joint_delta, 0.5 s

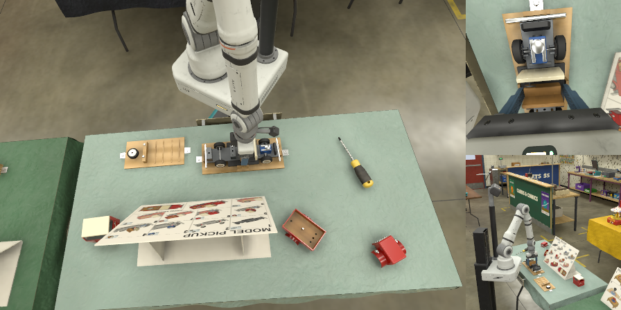R joints -54 30 141 -21 10 129, 259 252 45, 4 -5 -100, 81 58 0, 79. Torso joints 531. Base. Camera 578 463 892, -31 -25 -92, -52 85 -6

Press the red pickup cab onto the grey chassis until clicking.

R555362513611614376501 B500500500
